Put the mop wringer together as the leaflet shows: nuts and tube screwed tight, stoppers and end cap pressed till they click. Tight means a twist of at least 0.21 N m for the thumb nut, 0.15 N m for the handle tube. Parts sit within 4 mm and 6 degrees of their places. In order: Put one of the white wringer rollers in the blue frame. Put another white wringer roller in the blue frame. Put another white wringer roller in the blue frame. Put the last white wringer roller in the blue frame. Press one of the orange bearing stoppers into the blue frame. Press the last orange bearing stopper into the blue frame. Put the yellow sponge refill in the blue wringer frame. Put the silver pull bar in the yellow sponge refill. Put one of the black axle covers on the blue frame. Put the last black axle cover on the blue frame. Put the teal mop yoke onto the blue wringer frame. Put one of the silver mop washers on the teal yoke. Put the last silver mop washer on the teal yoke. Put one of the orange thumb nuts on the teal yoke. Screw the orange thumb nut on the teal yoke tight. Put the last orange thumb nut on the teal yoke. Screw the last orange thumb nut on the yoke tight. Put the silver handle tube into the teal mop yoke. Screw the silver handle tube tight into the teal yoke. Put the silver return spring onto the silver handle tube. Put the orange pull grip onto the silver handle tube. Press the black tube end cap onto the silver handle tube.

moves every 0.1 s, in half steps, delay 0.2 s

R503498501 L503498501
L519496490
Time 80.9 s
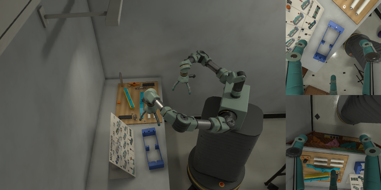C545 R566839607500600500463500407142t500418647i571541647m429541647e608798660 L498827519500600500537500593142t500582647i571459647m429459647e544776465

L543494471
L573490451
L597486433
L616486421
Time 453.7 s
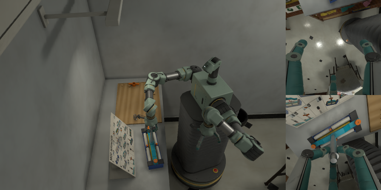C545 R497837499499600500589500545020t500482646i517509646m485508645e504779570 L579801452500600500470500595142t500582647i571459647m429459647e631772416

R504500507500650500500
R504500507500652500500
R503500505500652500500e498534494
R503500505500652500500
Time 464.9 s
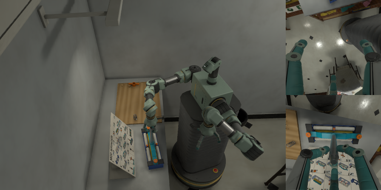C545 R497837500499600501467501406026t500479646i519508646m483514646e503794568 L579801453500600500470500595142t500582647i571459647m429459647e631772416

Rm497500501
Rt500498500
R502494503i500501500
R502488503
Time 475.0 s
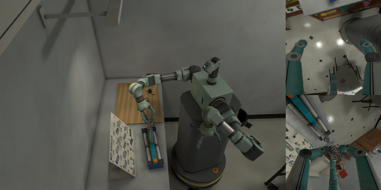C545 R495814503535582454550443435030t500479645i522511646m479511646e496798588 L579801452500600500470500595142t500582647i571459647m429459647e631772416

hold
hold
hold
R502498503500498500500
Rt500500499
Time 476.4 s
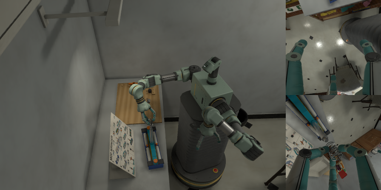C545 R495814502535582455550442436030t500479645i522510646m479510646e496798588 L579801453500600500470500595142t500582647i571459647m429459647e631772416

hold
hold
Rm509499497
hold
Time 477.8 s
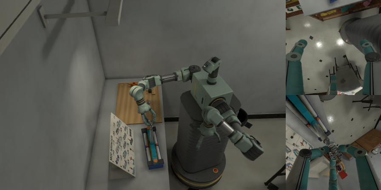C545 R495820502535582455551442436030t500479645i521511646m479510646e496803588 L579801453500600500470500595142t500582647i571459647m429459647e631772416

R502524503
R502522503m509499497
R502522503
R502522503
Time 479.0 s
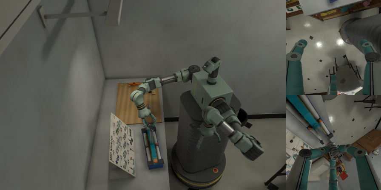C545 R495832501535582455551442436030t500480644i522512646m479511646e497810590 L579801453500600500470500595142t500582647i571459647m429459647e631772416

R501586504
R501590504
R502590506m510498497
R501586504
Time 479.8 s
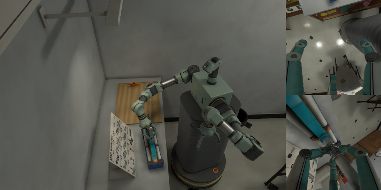C545 R495860501536582455551442436030t500481644i522512646m479513647e501827592 L579801453500600500470500595142t500582647i571459647m429459647e631772416

R501526504
R502518503t500499500
Ri490496496m510497496
hold
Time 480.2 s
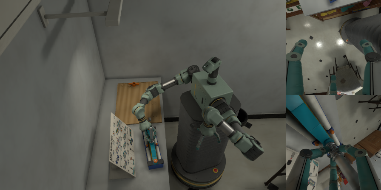C545 R495867502535582455550442436031t500480645i521513647m478513647e502831592 L579801453500600500470500595142t500582647i571459647m429459647e630772416

Rt500501500i492494497m509495497
R499498503t500501500i492495497m508495497
hold
R501498504i491497497m509497497
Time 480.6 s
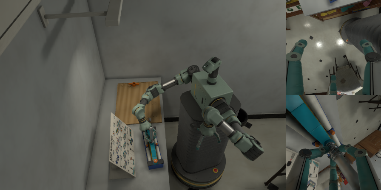C545 R495867501535582455551442436030t500480644i522512647m478512647e502831592 L579801453500600500470500595142t500582647i571459647m429459647e630772416

Ri496498499m504498499
R501496504t500501500i499500500m500500501
Rt500498500i501501500m499501500
Rt500497500i502501499m498501499
Rt500495500i503502499m497502499
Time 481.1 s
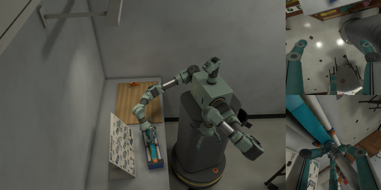C545 R495867502535582455550442436032t500480645i523513647m477512648e502831592 L579801453500600500470500595142t500582647i571459647m429459647e630772416

Rt500491501i507504500m493504500
Rt500490501m494504500
Rt500492501i505503500
Rt500495501m498502500
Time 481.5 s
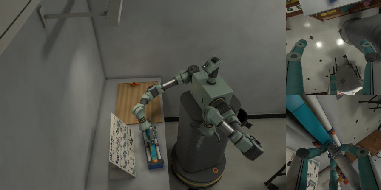C545 R495867502535582455550442436047t500470645i528516647m471515647e502831592 L579801453500600500470500595142t500582647i571459647m429459647e631772416

Ri501501500
R501494502
R502492503
R502484503
R502472503t500499500
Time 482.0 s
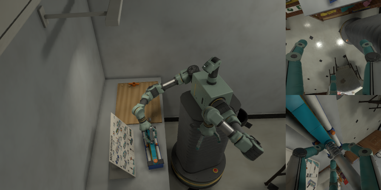C545 R495867502535582455550442436053t500466646i531517647m470517647e502831592 L579801453500600500470500595142t500582647i571459647m429459647e631772416

R501442502
R501404502
R502372503
R502354503
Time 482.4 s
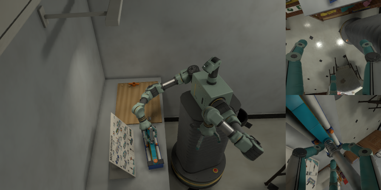C545 R495861502535582454550442436054t500465646i531517647m470517647e501827592 L579801453500600500470500595142t500582647i571459647m429459647e631772416

R502348503
R504348502500500500500
R500376522501492502500
R492426556503478501500e490438514
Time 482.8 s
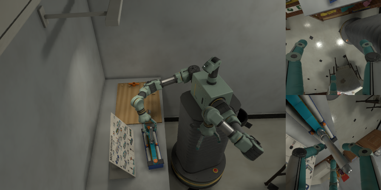C545 R495841502535582454551442436054t500465646i531517647m470517647e498815591 L579801453500600500470500595142t500582647i571459647m429459647e631772416

R481474594504462502500
R475502625504450502500
R470510642502442503500
R470512650502436503500
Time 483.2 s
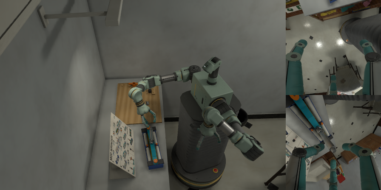C545 R494826509539583460557444440054t500465646i531517647m470517647e496803593 L579801452500600500470500595142t500582647i571459647m429459647e631772416

R471512651503430505500
R472514650502424506500
R471516651502420506500
R471518651500416507500
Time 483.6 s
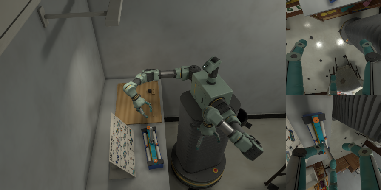C545 R488828537549585480578447468054t500465646i531517647m470517647e495793609 L579801453500600500470500595142t500582647i571459647m429459647e631772416

R472522653501412509500
R474526652501408509500
R474532652498406508500
R474534649497404507500
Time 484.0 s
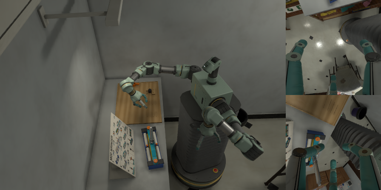C545 R483832559550587501587450503054t500465646i531517647m470517647e496785616 L579801453500600500470500595142t500582647i571459647m429459647e631772416

R474538649497404507500
R476540648496404508500e523488581
R476542648494404506500
R476544648494404506500
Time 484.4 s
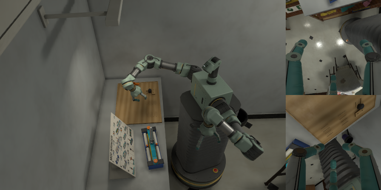C545 R478839589536589527571455554054t500465646i531517647m470517647e500777630 L579801453500600500470500595142t500582647i571459647m429459647e631772416

R476546648493404504500
R477550647493406504500
R477552647492408503500
R478556644494410502500
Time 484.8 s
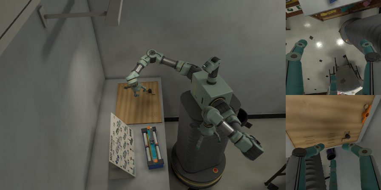C545 R473846611517591537538459583054t500465646i531517647m470517647e505777644 L579801453500600500470500595142t500582647i571459647m429459647e631772416

R477560643493414500500
R477564643494418499500
R477566643494422499500
R477566643494426499500
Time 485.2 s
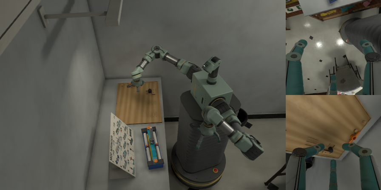C545 R468855635496593537491463592054t500465646i531517647m470517647e517782664 L579801453500600500470500595142t500582647i571459647m429459647e631772416

R477568640494432499500e574558568
R477568640496438498500
R477566633496446498500
R479560620497454499500
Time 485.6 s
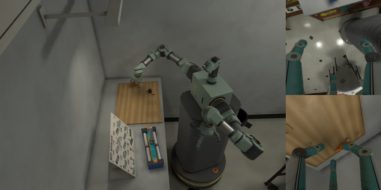C545 R463869662482595527448468579054t500465646i531517647m470517647e533793681 L579801453500600500470500595142t500582647i571459647m429459647e631772416

R483556598498468501500
R488552573501482502500
R493540548501492502500
hold
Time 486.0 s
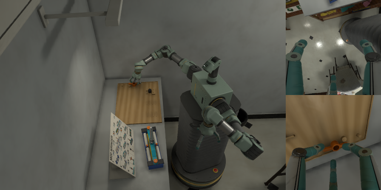C545 R460879680478595521430470565054t500465646i531517647m470517647e537797683 L579801453500600500470500595142t500582647i571459647m429459647e631772416

hold
hold
hold
hold
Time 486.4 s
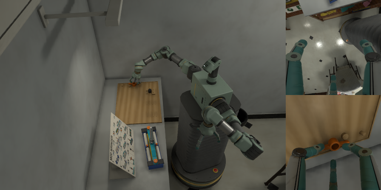C545 R459884686476595520428469562054t500465646i531517647m470517647e536798683 L579801453500600500470500595142t500582647i571459647m429459647e630772416

R502498499
R502498496
hold
R504496495
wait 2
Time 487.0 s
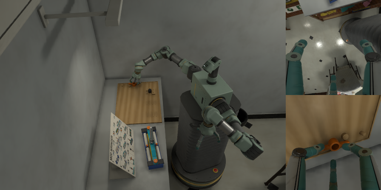C545 R459884685476595520428469562054t500465646i531517647m470517647e536798683 L579801453500600500470500595142t500582647i571459647m429459647e630772416

R502496499
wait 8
R498520501500504500500
R496542501500506500500
R493554500
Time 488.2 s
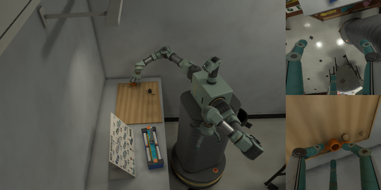C545 R459884685476595520428469562054t500465646i531517647m470517647e536799683 L579801453500600500470500595142t500582647i571459647m429459647e630772416

R494548499
R500530500500502500500
R502514499
hold
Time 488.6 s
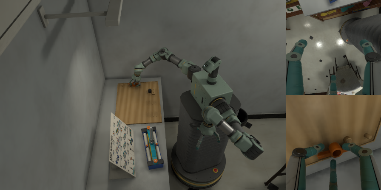C545 R457893685477595521430469564054t500465646i531517647m470517647e531801679 L579801453500600500470500595142t500582647i571459647m429459647e630772416

Rt500503501i496498500m504498500
Rt500504501m505498500
Rt500504500i496498500m505497500
Rt500505500i496498500m505497500
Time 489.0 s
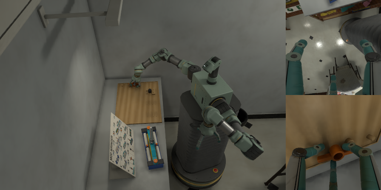C545 R457894685477595521430469565053t500466646i530517647m470517647e531802679 L579801453500600500470500595142t500582647i571459647m429459647e631772416

R503498501t500505500i496498500
Rt500502499i497499499m503498499
Rt500503498i494496497m507496497
Rt500505498i491495496m510495496
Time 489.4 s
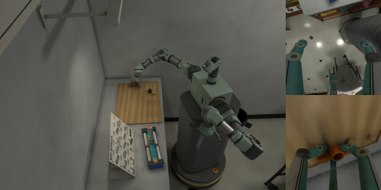C545 R457894685477595521430469565041t500472647i526515647m475514647e531802679 L579801453500600500470500595142t500582647i571459647m429459647e630772416

hold
hold
hold
hold
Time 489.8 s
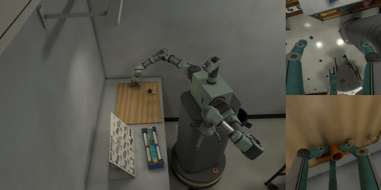C545 R457894685477595521430469565034t500478645i525512645m477510646e531802679 L579801453500600500470500595142t500582647i571459647m429459647e631772416

hold
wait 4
R502492499
R502486499
R502476499
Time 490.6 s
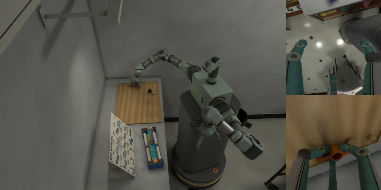C545 R457894685477595521430469565034t500478644i525512645m477510646e531802679 L579801453500600500470500595142t500582647i571459647m429459647e631772416

R503468501
R503460501
R502454499
R502448499
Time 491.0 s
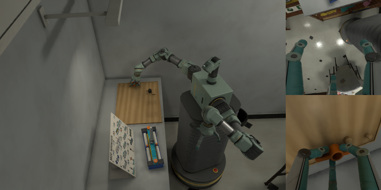C545 R458890685477595521430469565034t500478644i525512645m477510646e533800681 L579801453500600500470500595142t500582647i571459647m429459647e631772416

R502450499
R503462498
R502478499
hold
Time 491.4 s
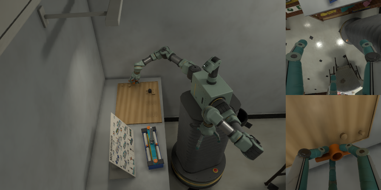C545 R457883685477595521430469565034t500478644i525512645m477510646e535798682 L579801453500600500470500595142t500582647i571459647m429459647e631772416

hold
hold
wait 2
B500502500
B500504500
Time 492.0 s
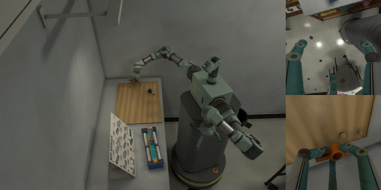C545 R457882685477595521430469565034t500478644i525512645m477510646e535798682 L579801453500600500470500595142t500582647i571459647m429459647e630772416

B500505500
B500506500
B500507500
B500508500
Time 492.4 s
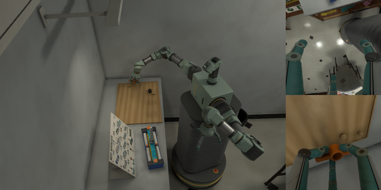C545 R458882684477595521430469565034t500478644i525512645m477510646e536798681 L580801452500600500470500595142t500582647i571459647m429459647e631772414

B500509500
B500509500
B500510500
B500510500
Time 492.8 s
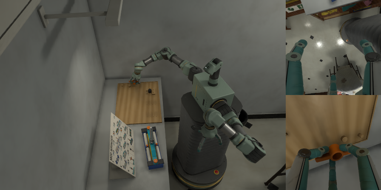C545 R459882680477595521430469565034t500478644i525512645m477510646e537798678 L581801448500600500470500595142t500582647i571459647m429459647e632772411

B500511500
B500511500
B500510500
B500509500
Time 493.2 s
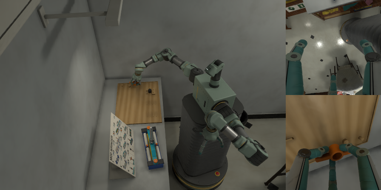C545 R460882676477595521430469565034t500478644i525512645m477510646e538798674 L582801444500600500470500595142t500582647i571459647m429459647e633772407

B500509500
B500509500
B500508500
B500507500
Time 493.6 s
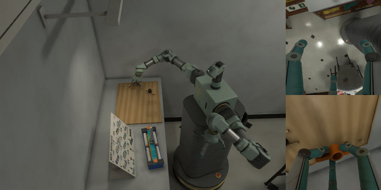C545 R462882672477595521430469565034t500478644i525512645m477510646e539798670 L583801440500600500470500595142t500582647i571459647m429459647e635772403

B500506500
B500504500
B500503500
hold
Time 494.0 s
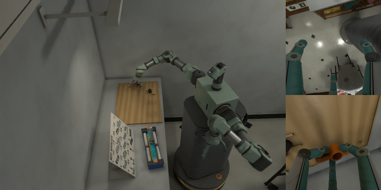C545 R463882669477595521430469565034t500478644i525512645m477510646e540798667 L584801437500600500470500595142t500582647i571459647m429459647e636772400

hold
B500501500
B500503500
B500504500
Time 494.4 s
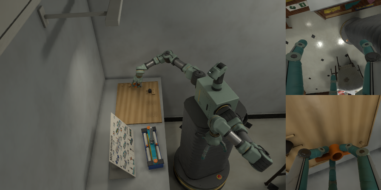C545 R463882669477595521430469565034t500478644i525512645m477510646e540798666 L584801437500600500470500595142t500582647i571459647m429459647e636772399

B500505500
B500506500
B500507500
B500508500
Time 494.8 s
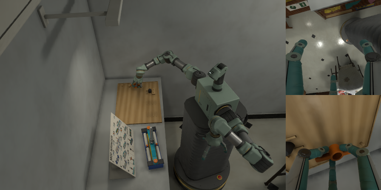C545 R463882667477595521430469565034t500478644i525512645m477510646e541798664 L585801435500600500470500595142t500582647i571459647m429459647e636772397

B500509499
B500510499
B500511500
B500511501
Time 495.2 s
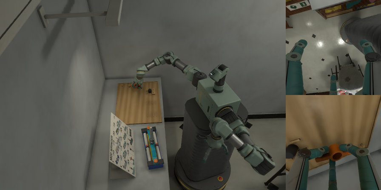C545 R465882663477595521430469565034t500478644i525512645m477510646e542798660 L586801431500600500470500595142t500582647i571459647m429459647e637772393

B500510500
B500510500
B500510500
B500510500
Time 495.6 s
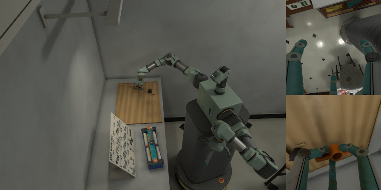C545 R466882659477595521430469565034t500478644i525512645m477510646e544798656 L588801426500600500470500595142t500582647i571459647m429459647e639772389

B500509500
B500508500
B500507500
B500506500
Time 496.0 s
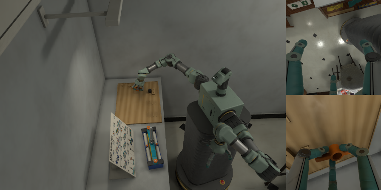C545 R467882655477595521430469565034t500478644i525512645m477510646e545798653 L589801423500600500470500595142t500582647i571459647m429459647e640772386

B500505500
B500504500
hold
B500501500
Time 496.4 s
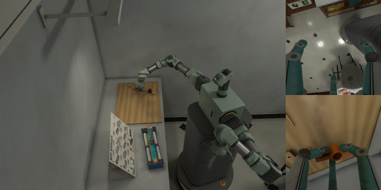C545 R468882653477595521430469565034t500478644i525512645m477510646e546798650 L589801421500600500470500595142t500582647i571459647m429459647e641772383

B500504500
B500508500
B500508500
hold
